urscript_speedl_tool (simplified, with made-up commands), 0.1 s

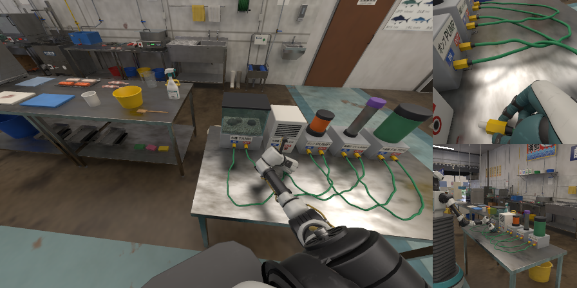R 411 645 525, 24 74 63, 88 11 -47, 4, tips 15 33 124, 17 60 126, 7 44 67, -10 40 59, -21 39 54. Base. Head -24 42. Camera 659, 1 69 72, 100 -1 0

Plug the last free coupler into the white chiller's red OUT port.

speedl(in_tool([0.046, -0.013, -0.037, 0.06, 0.02, -0.18]), a=5)
rq_move(255)
set_thumb([-0.010, -0.018, 0.020])
set_index([-0.011, 0.020, 0.020])
set_middle([0.000, 0.001, -0.018])
set_ring([0.000, 0.000, 0.000])
set_little([0.000, 0.000, 0.000])
set_base([0.000, 0.000, 0.00])
set_head([0.00, 0.00])
